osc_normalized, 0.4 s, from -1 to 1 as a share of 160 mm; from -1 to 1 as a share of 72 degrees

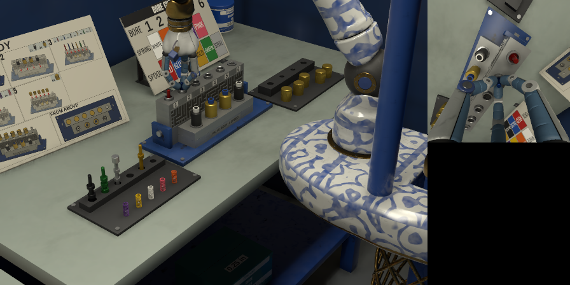R 523 91 153, 1 0 -100, 100 0 1, 7, tips 0 -11 146, 10 5 146, -11 5 146. Base. Camera -531 1280 938, 54 -67 -52, -78 -62 -1

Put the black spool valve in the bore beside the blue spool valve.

[0.000, 0.001, -0.002, 0.000, 0.000, 0.000, 0.80, 0.000, -0.018, 0.001, 0.012, 0.006, 0.000, -0.014, 0.009, 0.000, 0.000, 0.000, 0.000]
